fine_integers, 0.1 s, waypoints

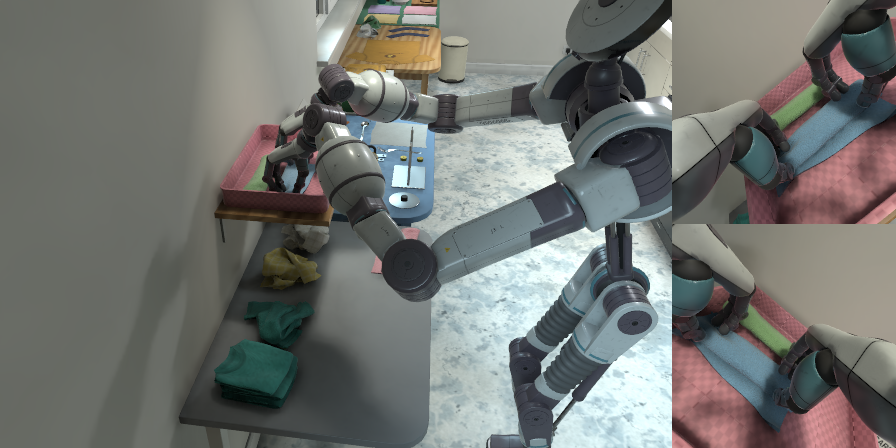R 806 -198 1111, 1 -1 -100, 98 18 0, 25, tips 21 35 153, 29 81 154, 6 81 154. L 799 -37 1101, 0 0 -100, -99 16 0, 22, tips 22 -37 153, 30 -79 155, 6 -79 155. Base. Camera 456 1285 1892, 13 -82 -56, -99 -15 -1
80611,-19756,111098,20086,24031,-30,2522,2132,3508,15303,2949,8080,15412,585,8060,15419,79892,-3711,110097,-20278,23937,6,2191,2152,-3661,15311,2964,-7871,15484,598,-7914,15455,0,0,0

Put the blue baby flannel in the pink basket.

80701,-19754,111069,20088,24031,-34,2514,2144,3499,15289,2950,7977,15398,578,8141,15464,79955,-3690,110071,-20280,23952,25,2193,2163,-3757,15225,2967,-7859,15502,600,-7963,15491,24,14,-2
